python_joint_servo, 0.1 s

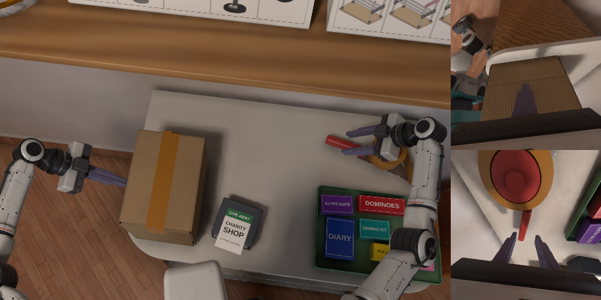R joints 49 55 -21 47 87 -90 97, 549 -498 73, 32 50 -81, -87 49 -4, 50. L joints 82 42 -88 59 135 -85 86, 528 182 130, -21 -71 -67, 96 -28 0, 0. Torso joints 304. Base. Camera 124 -26 1239, 37 -8 -92, -19 -98 1
right.servo_j([0.849, 0.957, -0.368, 0.818, 1.519, -1.576, 1.687])
right.gripper.move(0.050)
left.servo_j([1.431, 0.734, -1.537, 1.029, 2.354, -1.491, 1.502])
left.gripper.move(0.000)
torso.move(0.304)
base.move(0.000, 0.000, 0.000)

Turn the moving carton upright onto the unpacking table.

right.servo_j([0.681, 1.039, -0.324, 1.125, 1.651, -1.511, 1.685])
right.gripper.move(0.010)
left.servo_j([1.432, 0.736, -1.537, 1.032, 2.354, -1.491, 1.503])
